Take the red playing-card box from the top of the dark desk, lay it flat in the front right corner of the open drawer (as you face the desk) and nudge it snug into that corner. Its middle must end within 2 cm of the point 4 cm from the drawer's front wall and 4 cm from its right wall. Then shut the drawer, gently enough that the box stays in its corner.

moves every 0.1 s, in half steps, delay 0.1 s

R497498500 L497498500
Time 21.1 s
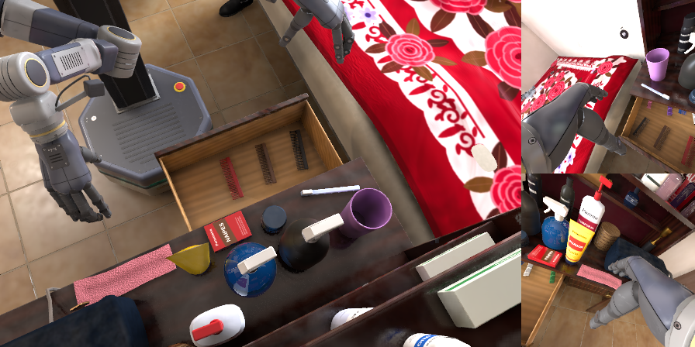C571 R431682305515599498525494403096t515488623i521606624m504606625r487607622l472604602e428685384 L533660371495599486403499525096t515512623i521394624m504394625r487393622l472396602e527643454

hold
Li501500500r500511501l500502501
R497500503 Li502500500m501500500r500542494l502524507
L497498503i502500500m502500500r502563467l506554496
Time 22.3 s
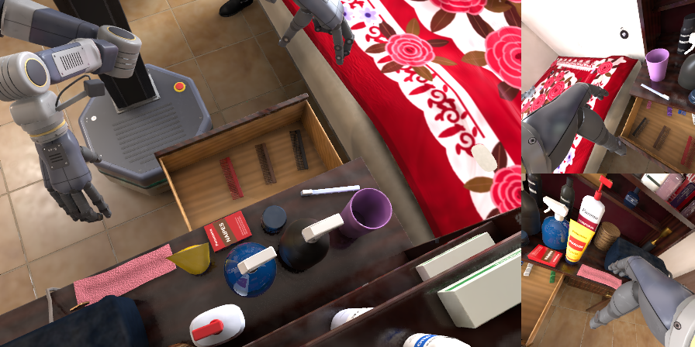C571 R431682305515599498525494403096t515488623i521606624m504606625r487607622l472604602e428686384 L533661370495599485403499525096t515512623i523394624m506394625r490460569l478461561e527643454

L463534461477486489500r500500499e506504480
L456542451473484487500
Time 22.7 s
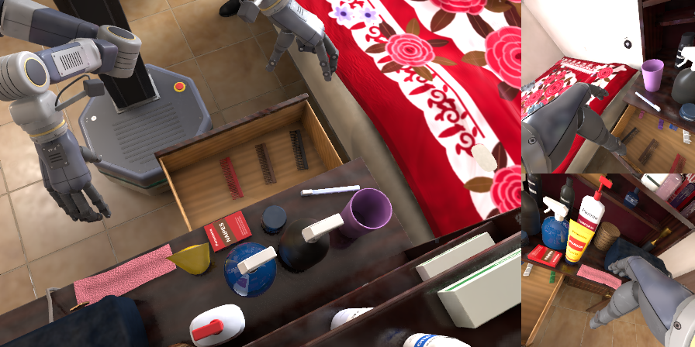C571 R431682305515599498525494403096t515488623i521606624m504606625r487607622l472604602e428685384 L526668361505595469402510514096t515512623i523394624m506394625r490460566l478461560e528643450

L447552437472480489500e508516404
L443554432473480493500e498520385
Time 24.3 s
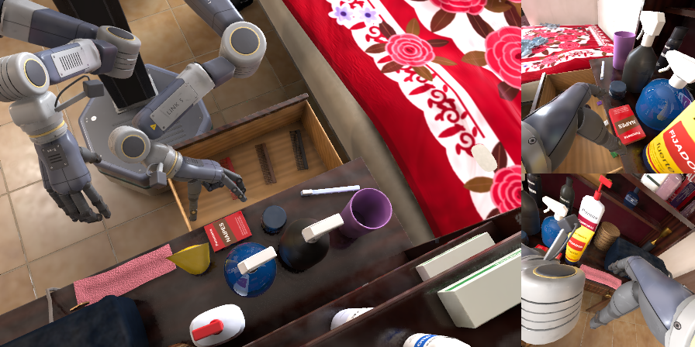C571 R431682305515599498525494403096t515488623i521606624m504606625r487607622l472604602e428686385 L486712304526579444409501458096t515512623i523394624m506394625r490460566l478461560e497672377

hold
hold
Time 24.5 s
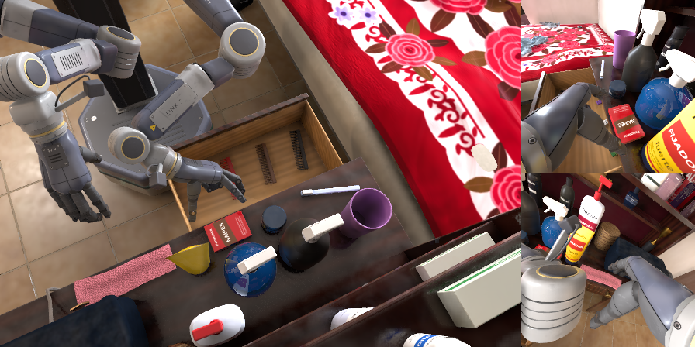C571 R431682305515599498525494403096t515488623i521606624m504606625r487607622l472604602e428685385 L486713304526579444409500458096t515512623i523394624m506394625r490460566l478461560e497672377

hold
L499496501
hold
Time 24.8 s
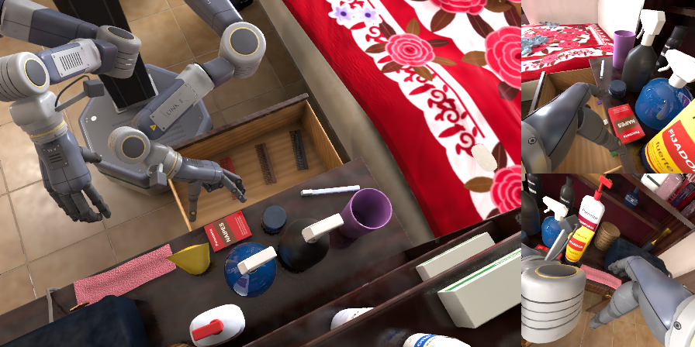C571 R431682305515599498525494403096t515488623i521606624m504606625r487607622l472604602e428685385 L486712304526579444409500458096t515512623i523394624m506394625r490460566l478461560e497672378

hold
L499500501
L503514491e496498496
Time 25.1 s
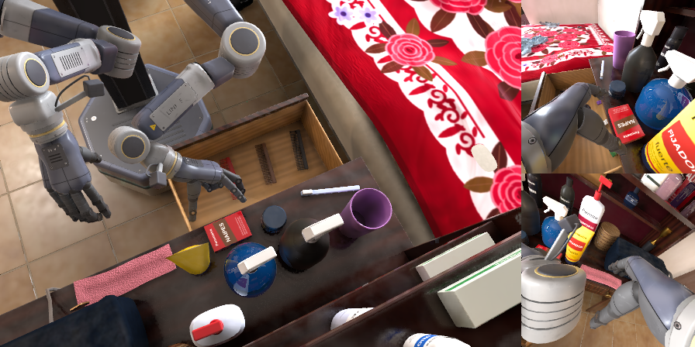C571 R431682305515599498525494403096t515488623i521606624m504606625r487607622l472604602e428685385 L486712304526579444409500458096t515512623i523394624m506394625r490460566l478461560e497672378

L508530480
L514542472
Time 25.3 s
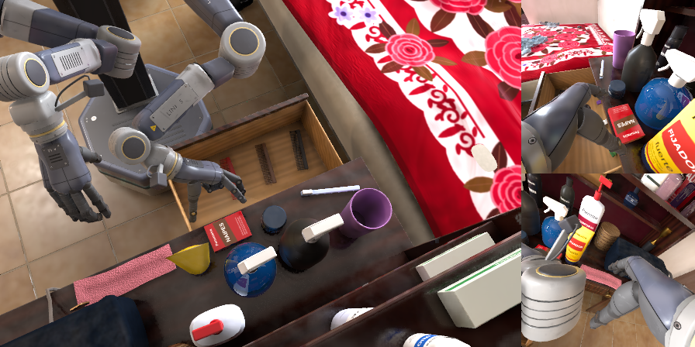C571 R431682305515599498525494403096t515488623i521606624m504606625r487607622l472604602e428686385 L486714303526579444409500458096t515512623i523394624m506394625r490460566l478461560e497672377

L515548467
L514544472
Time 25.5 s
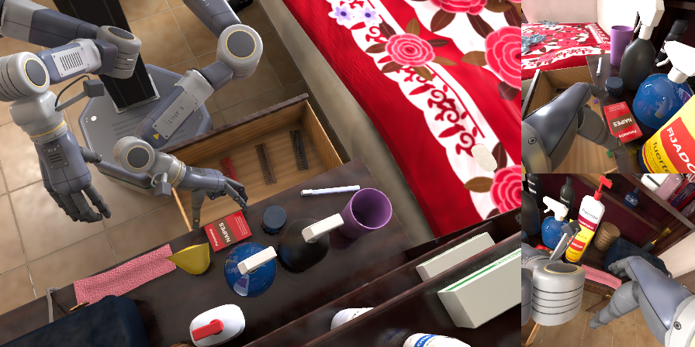C571 R431682305515599498525494403096t515488623i521606624m504606625r487607622l472604602e428686384 L488718299526579444409500458096t515512623i523394624m506394625r490460566l478461560e495673377

L508534477500500500500
L507524484
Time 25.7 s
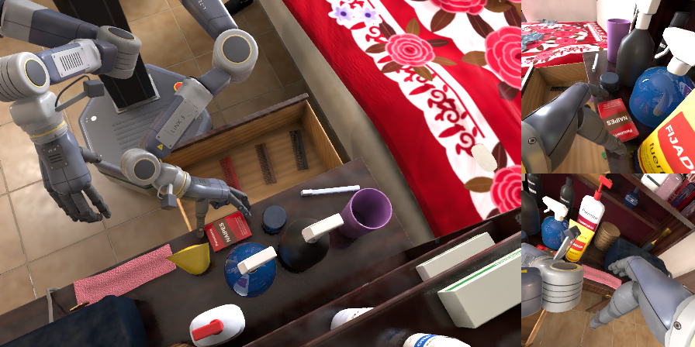C571 R431682305515599498525494403096t515488623i521606624m504606625r487607622l472604602e428686384 L489724296526579444409500458096t515512623i523394624m506394625r490460566l478461560e493676376

L504516490
L503506494
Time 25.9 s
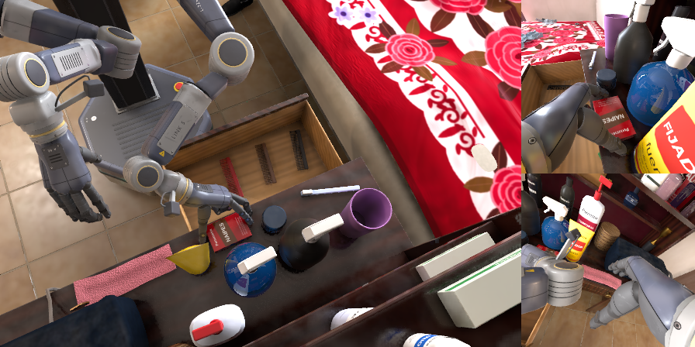C571 R431682305515599498525494403096t515488623i521606624m504606625r487607622l472604602e428686384 L490727294526579444409500458096t515512623i523394624m506394625r490460566l478461560e491677375

L500500500
hold
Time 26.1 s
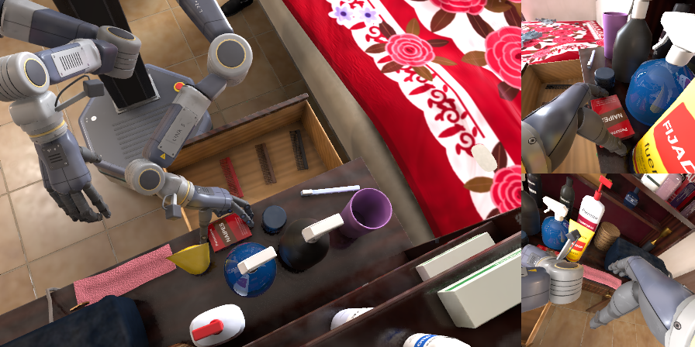C571 R431682305515599498525494403096t515488623i521606624m504606625r487607622l472604602e428686384 L491728293526579444409500458096t515512623i523394624m506394625r490460566l478461560e491677375

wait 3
Lt500492501i500508501m500509500
Lt500488501m500512500
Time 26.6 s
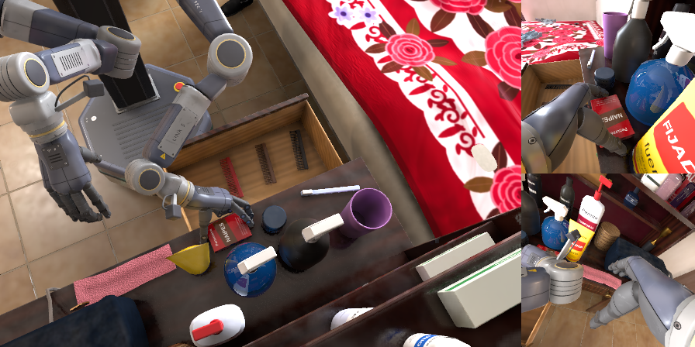C571 R431682305515599498525494403096t515488623i521606624m504606625r487607622l472604602e428686384 L491728293526579444409500458096t515512623i523395624m507394625r490460566l478461560e491677375

Lt500493501i500507501m500511500
Lt500497501i500502501m499501501
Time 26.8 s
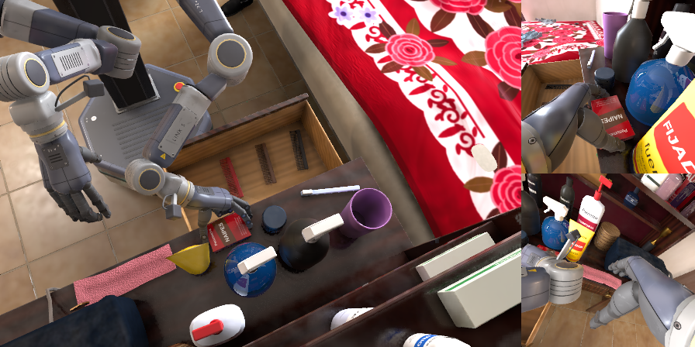C571 R431682305515599498525494403096t515488623i521606624m504606625r487607622l472604602e428686384 L491728293526579444409500458091t515507624i523400625m507400625r490460566l478461560e491677375

Lt500491502i500505501m499503500r500500499l501500499
Lt501483503i500507502m499505501r500500497l501500497
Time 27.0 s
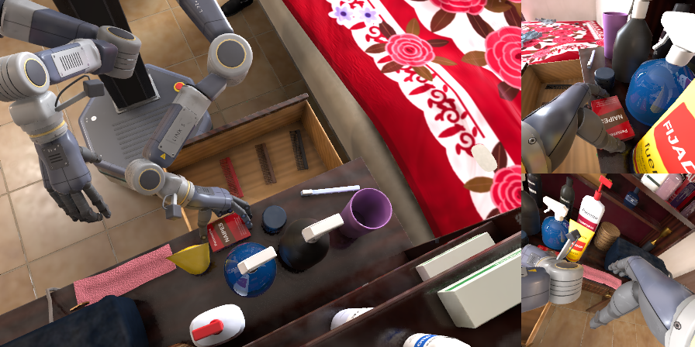C571 R431682305515599498525494403096t515488623i521606624m504606625r487607622l472604602e428686384 L491728293526579444409500458092t515508624i523400625m507400625r490460566l478461560e491677375

Lt501480502i500509501m499508500
Lr500500497l501500497
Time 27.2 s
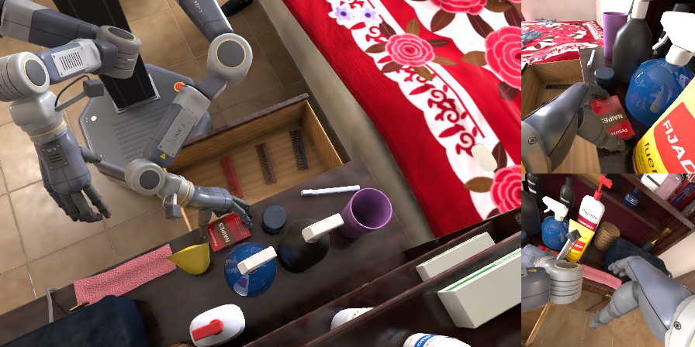C571 R431682305515599498525494403096t515488623i521606624m504606625r487607622l472604602e428686384 L491728293526579444409500458090t515505624i523400625m507400625r490460564l479461558e491677375

Lt500483502i500510502m499509501r500500497l501500497
Lr500500497
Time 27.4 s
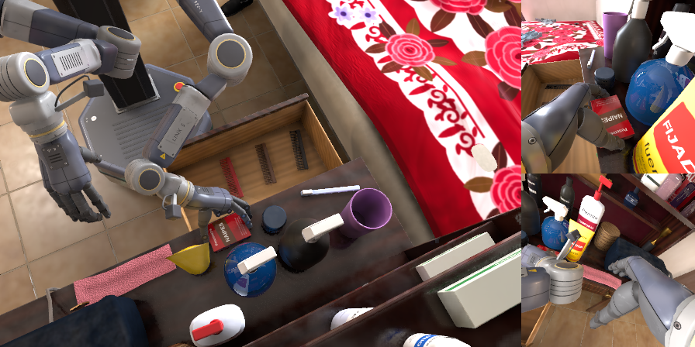C571 R431682305515599498525494403096t515488623i521606624m504606625r487607622l472604602e428686384 L491728293526579444409500458089t515504624i524400625m507400625r490460563l479461557e491677375

Lr500500497l500500498
hold
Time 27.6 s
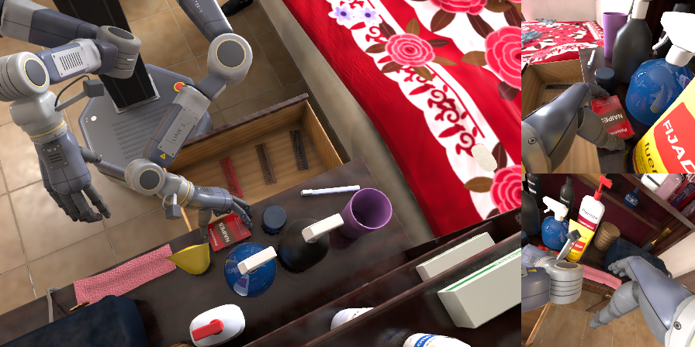C571 R431682305515599498525494403096t515488623i521606624m504606625r487607622l472604602e428686384 L491728293526579444409500458089t515504625i524400626m507400625r490460560l479461555e491677375

Lr500499497l500500498
L497492506500502500500
L493480513500506500500e516486504
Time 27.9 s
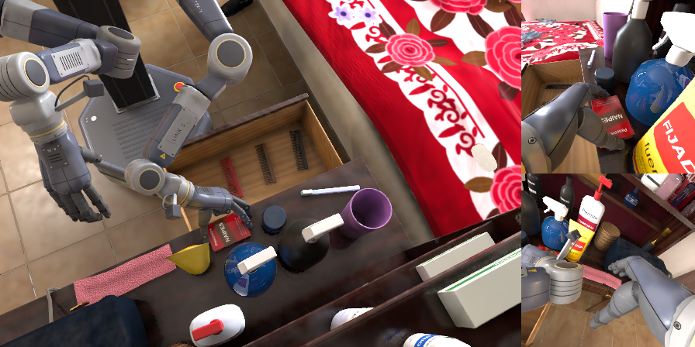C571 R431682305515599498525494403096t515488623i521606624m504606625r487607622l472604602e428686384 L491728293526579444409500458089t515505625i524400626m507400625r491460559l479461554e491677375

L489468526500512500500t501483502i499510501r499499498l500499499
L483462540500520500500
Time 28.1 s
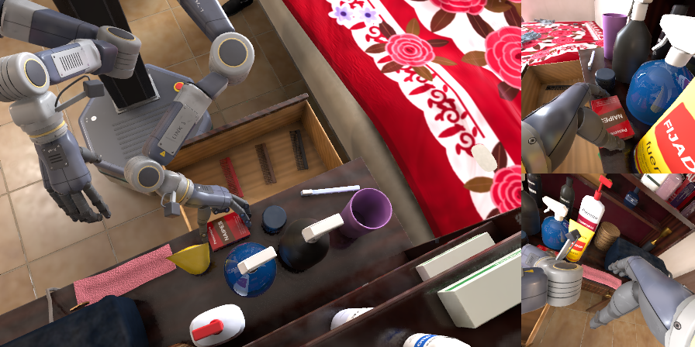C571 R431682305515599498525494403096t515488623i521606624m504606625r487607622l472604602e428686384 L490726294525579444408501460089t515505625i524401626m506400626r491459558l479461553e493676376

L482470544500528500500
L483486543500534500500m500508500r500499499l500499499
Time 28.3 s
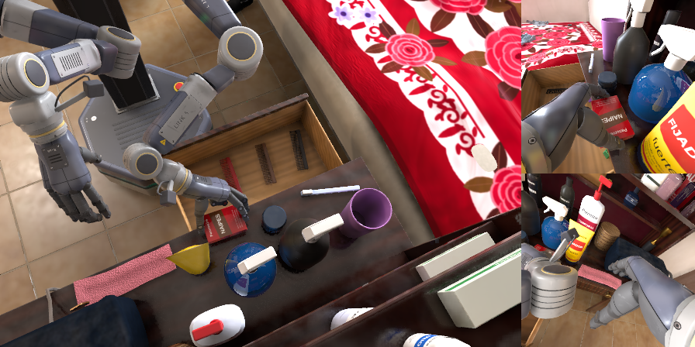C571 R431682305515599498525494403096t515488623i521606624m504606625r487607622l472604602e428686384 L488722298521579442406500467089t515505624i523401625m506401626r490458557l479460552e498675379

L485498541500536500500e551498548
L485502538500536500500e548492548
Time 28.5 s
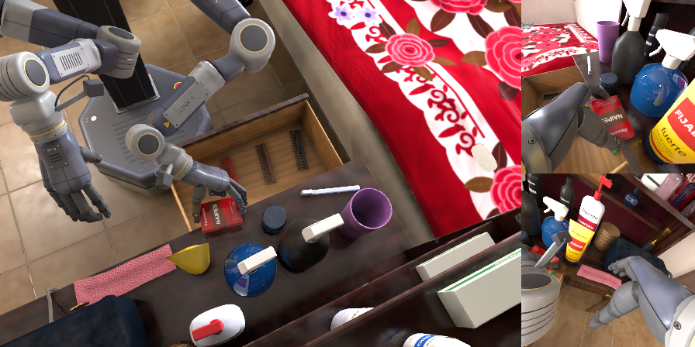C571 R431682305515599498525494403096t515488623i521606624m504606625r487607622l472604602e428686384 L486720303513579440402500479089t515505624i523401625m506401626r490458556l478459552e504675384

L485502538500536500500e546490548
L485502538500536500500
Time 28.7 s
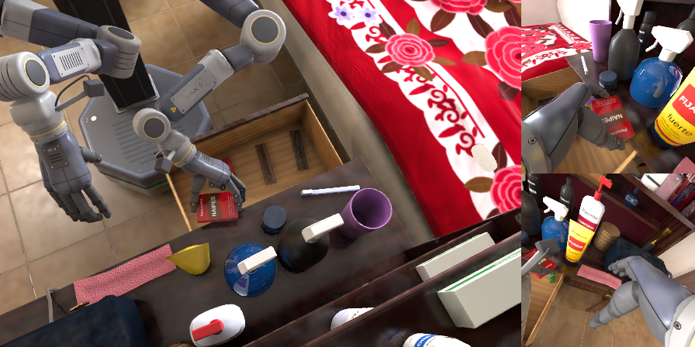C571 R431682305515599498525494403096t515488623i521606624m504606625r487607622l472604602e428685385 L484721307505579439400500493089t515505624i523401625m506401626r490458556l478459551e509674389

L485502538500536500500
L483502537500536500500
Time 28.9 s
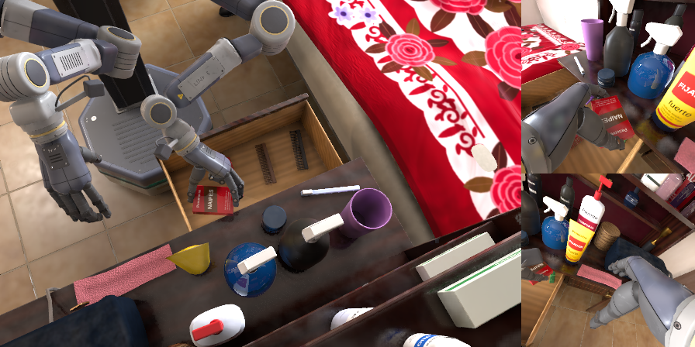C571 R431682305515599498525494403096t515488623i521606624m504606625r487607622l472604602e428686384 L482721311496579439400501507089t515505624i523401625m506401626r490458556l478459551e514673395

L483508531500536500500e533488552
L486518526500536500500e529488551
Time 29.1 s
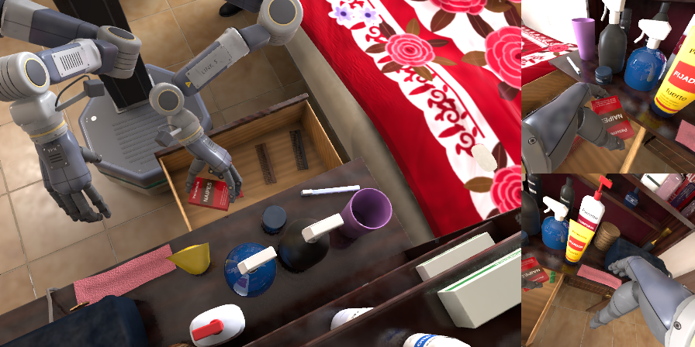C571 R431682305515599498525494403096t515488623i521606624m504606625r487607622l472604602e428686384 L480721315488579440402501521089t515505624i523401625m506401626r490458556l478459551e518672401

L486528517500538500500e523494548
L487538510500536500500e517498539
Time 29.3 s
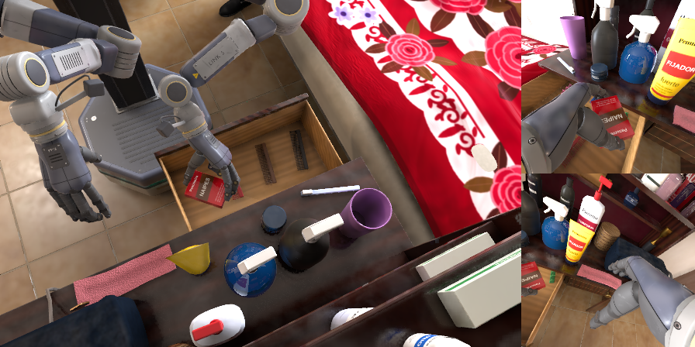C571 R431682305515599498525494403096t515488623i521606624m504606625r487607622l472604602e428685384 L479723318479579442406501534089t515505624i523401625m506401626r490458556l478459551e522671407

L487546504500536500500
L489548500500536500500
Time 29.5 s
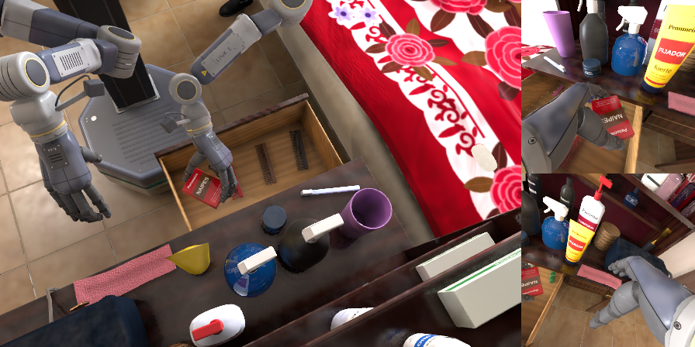C571 R431682305515599498525494403096t515488623i521606624m504606625r487607622l472604602e428686384 L477728320471579446412501547089t515505624i523401625m506401626r490458556l478459551e524671411

L490548499500536500500
L487548499500536500500e504496510
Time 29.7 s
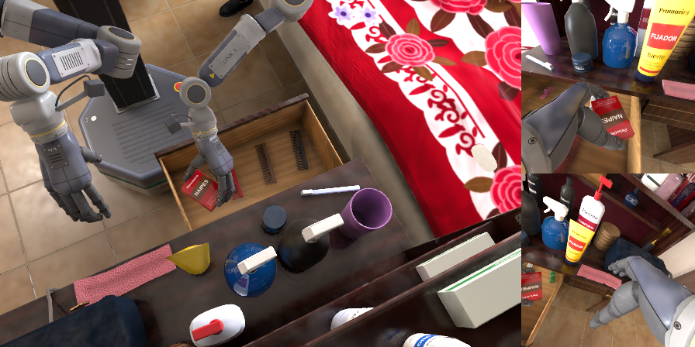C571 R431682305515599498525494403096t515488623i521606624m504606625r487607622l472604602e428686384 L476733320464579450419501559089t515505624i523401625m506401626r490458556l478459551e524672414

L487550499500536500500
L487548499500536500500
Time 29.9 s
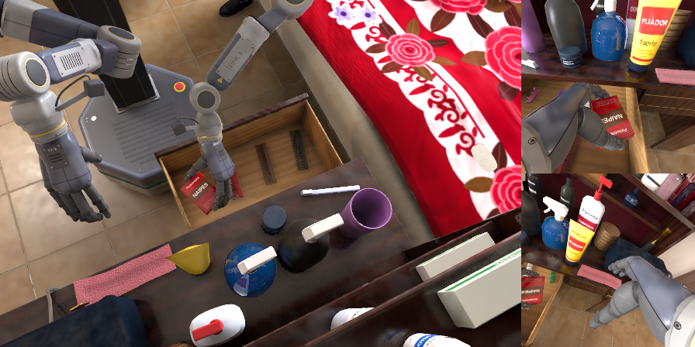C571 R432682305515599498525494403096t515488623i521606624m504606625r487607622l472604602e428685384 L474739320457579456429501570089t515505624i523401625m506401626r490458556l478459551e525672416

L487546499500534500500
L489542497500532500500
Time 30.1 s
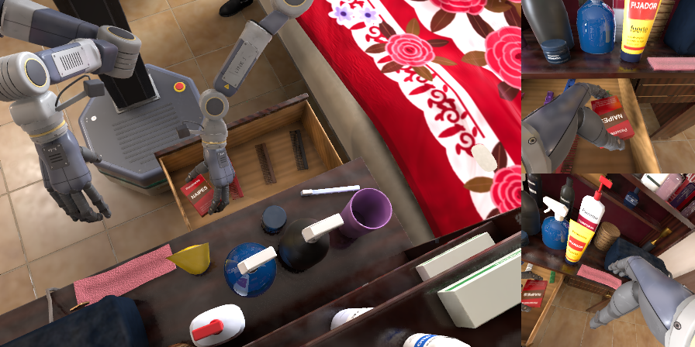C571 R431682305515599498525494403096t515488623i521606624m504606625r487607622l472604602e428686384 L473745320452579462439501579089t515505624i523401625m506401626r490458556l478459551e525672416

L490534499500526500500
L493524501500518500500
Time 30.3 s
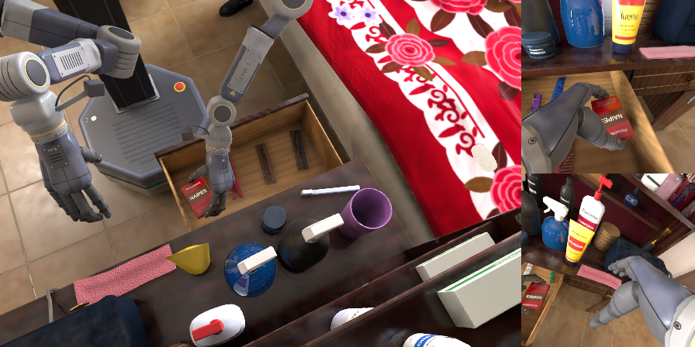C571 R431682305515599498525494403096t515488623i521606624m504606625r487607622l472604602e428686384 L472750319447579469449501586089t515505624i523401625m506401626r490458556l478459551e524673415

L493512501500510500500
hold
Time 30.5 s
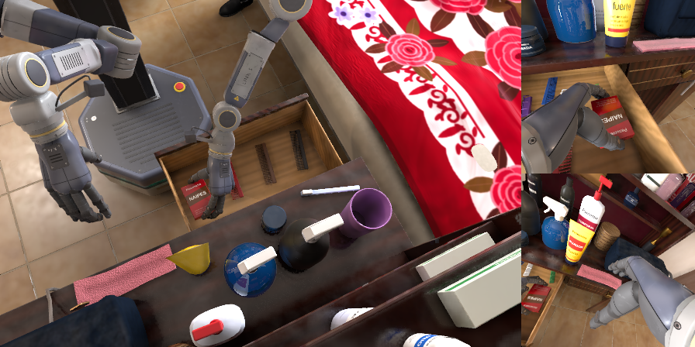C571 R431682305515599498525494403096t515488623i521606624m504606625r487607622l472604602e428686384 L471753320445579473456500590089t515505624i523401625m506401626r490458556l478459551e524673414

hold
L500498500
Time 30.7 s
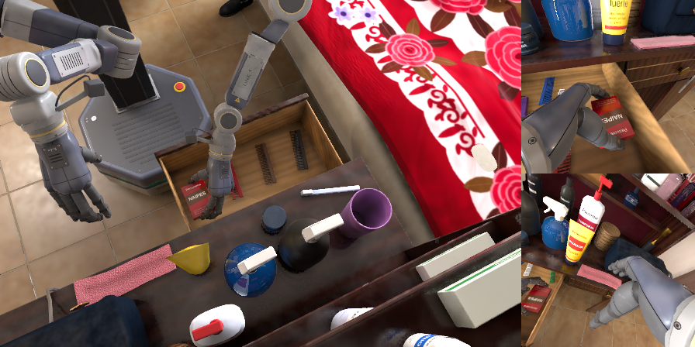C571 R431682305515599498525494403096t515488623i521606624m504606625r487607622l472604602e428686384 L470753320444579474458500591089t515505624i523401625m506401626r490458556l478459551e524674413

hold
L494508500
L487524499
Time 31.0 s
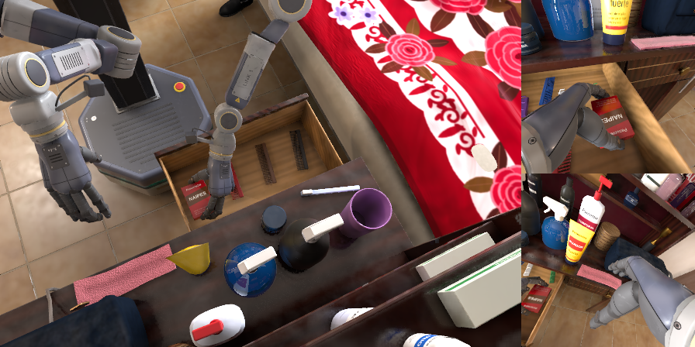C571 R431682305515599498525494403096t515488623i521606624m504606625r487607622l472604602e428686384 L471754320445579473457500590089t515505624i523401625m506401626r490458556l478459551e524674413

L486538497
L484542496
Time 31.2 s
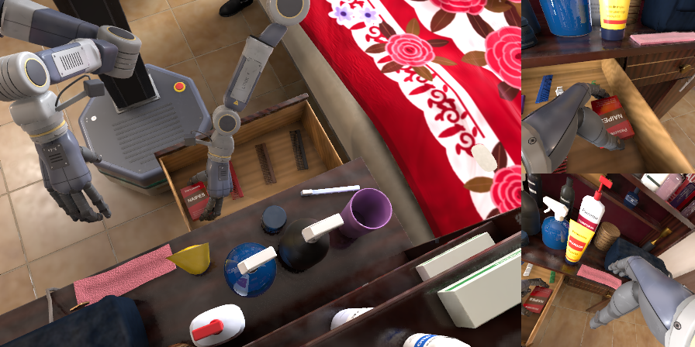C571 R431682305515599498525494403096t515488623i521606624m504606625r487607622l472604602e428686384 L469757319444579474457500590089t515505624i523401625m506401626r490458556l478459551e523677413

L486536497
L490526499
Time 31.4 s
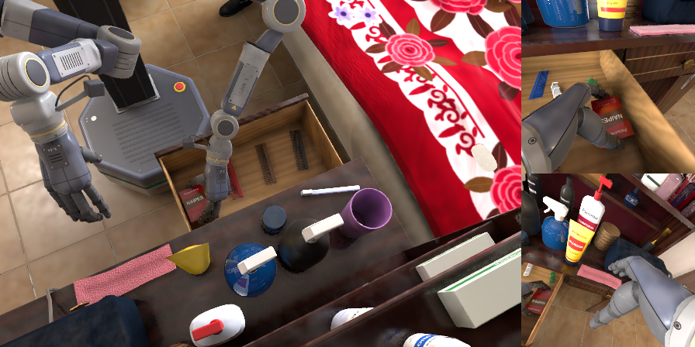C571 R431682305515599498525494403096t515488623i521606624m504606625r487607622l472604602e428686384 L468762319444579474458500591089t515505624i523401625m506401626r490458556l478459551e521682413

L496514501
L499504501
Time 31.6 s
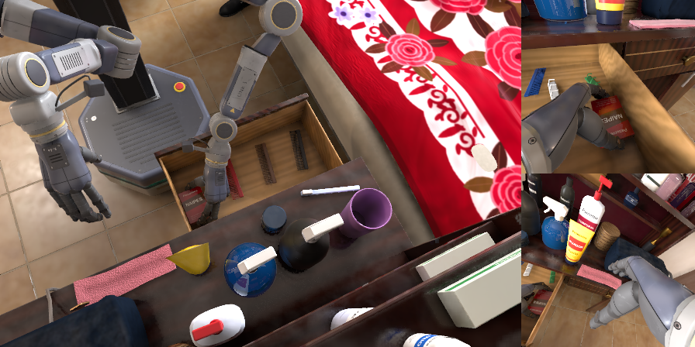C571 R431682305515599498525494403096t515488623i521606624m504606625r487607622l472604602e428686384 L467765319444579474457500591089t515505624i523401625m506401626r490458556l478459551e519685413

hold
hold
hold
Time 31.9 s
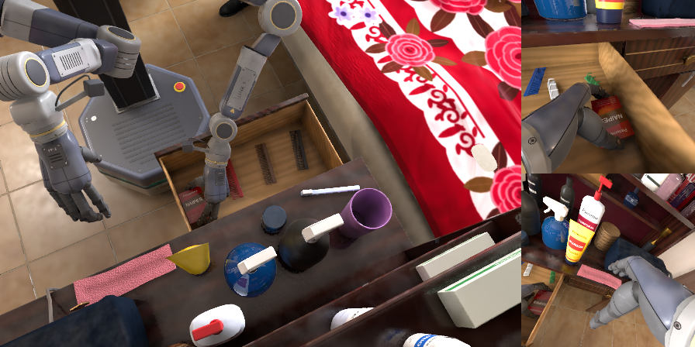C571 R431682305515599498525494403096t515488623i521606624m504606625r487607622l472604602e428686384 L467765319445579473457501590089t515505624i523401625m507401625r490458556l478459551e519686414

hold
L497500500
Le499502499
Le496514507
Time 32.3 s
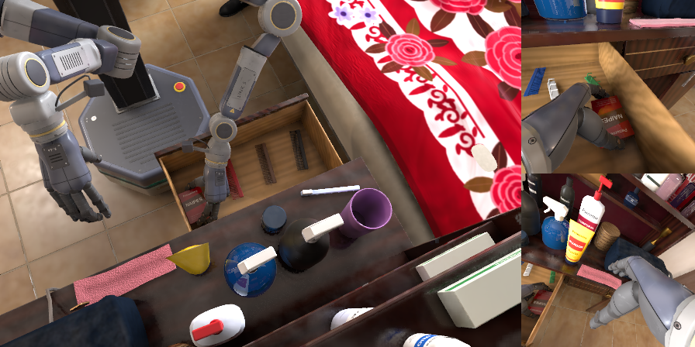C571 R431682305515599498525494403096t515488623i521606624m504606625r487607622l472604602e428686384 L467765319445579473457501590089t515505624i523401625m507401625r490458556l478459551e519686414

Le493522516
Le493524518
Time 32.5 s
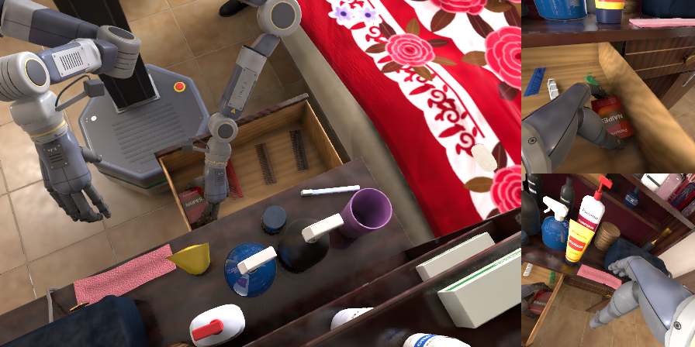C571 R431682305515599498525494403096t515488623i521606624m504606625r487607622l472604602e428686384 L467765319445579473457501590089t515505624i523401625m507401625r490458556l478459551e519687415

L499500501e492526517
Le490528518
